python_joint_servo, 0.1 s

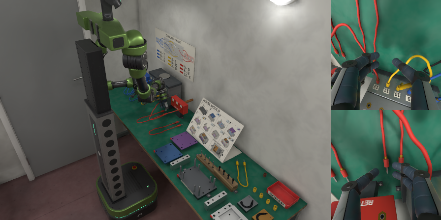R joints -44 19 65 -30 -110 -45, 448 52 894, 7 0 -100, 7 100 1, 28, tips 0 -23 146, 12 22 147, -12 22 147. L joints -17 -30 120 -29 -85 -63, 327 180 926, 29 -24 -92, 1 97 -25, 28, tips 0 23 146, 12 -22 147, -12 -22 147. Torso joints 792. Base. Camera -520 -1490 2150, 44 69 -57, 84 -54 -1
right.servo_j([-0.766, 0.327, 1.138, -0.524, -1.927, -0.780])
right.gripper.move(0.028)
right.move_thumb(0.000, -0.023, 0.146)
right.move_index(0.012, 0.022, 0.147)
right.move_middle(-0.012, 0.022, 0.147)
left.servo_j([-0.305, -0.523, 2.088, -0.511, -1.476, -1.106])
left.gripper.move(0.028)
left.move_thumb(0.000, 0.023, 0.146)
left.move_index(0.012, -0.022, 0.147)
left.move_middle(-0.012, -0.022, 0.147)
torso.move(0.792)
base.move(0.000, 0.000, 0.000)

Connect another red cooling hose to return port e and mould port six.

right.servo_j([-0.771, 0.345, 1.064, -0.511, -1.895, -0.731])
right.move_thumb(0.000, -0.024, 0.146)
right.move_index(0.012, 0.023, 0.147)
left.servo_j([-0.305, -0.524, 2.089, -0.510, -1.476, -1.106])
left.move_thumb(0.000, 0.024, 0.145)
left.move_middle(-0.012, -0.023, 0.146)
